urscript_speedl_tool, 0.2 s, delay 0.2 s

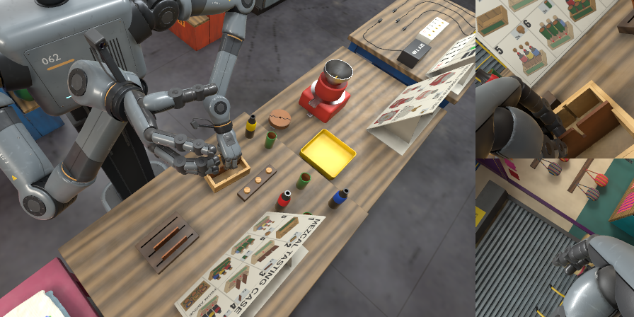R -15 328 257, 99 -14 3, 3 0 -100, 96, tips 17 -13 122, 29 106 123, 6 107 125, -18 107 121. L 32 917 524, 0 100 -6, -51 5 86, 0, tips 17 -39 123, 24 -56 125, 6 -55 124, -14 -43 56. Camera 979, 7 86 51, 100 -8 0

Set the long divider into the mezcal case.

speedl(in_tool([0.000, 0.000, 0.000, 0.00, 0.00, 0.00]), a=5) # right
rq_move(0) # right
set_thumb([0.000, 0.000, 0.000]) # right
set_index([0.000, 0.000, 0.000]) # right
set_middle([0.000, 0.000, 0.000]) # right
set_ring([0.000, 0.000, 0.000]) # right
speedl(in_tool([0.000, 0.000, 0.000, 0.00, 0.00, 0.00]), a=5) # left
rq_move(227) # left
set_thumb([-0.001, 0.031, 0.000]) # left
set_index([0.006, -0.026, 0.000]) # left
set_middle([0.000, -0.026, 0.000]) # left
set_ring([0.000, 0.005, 0.010]) # left
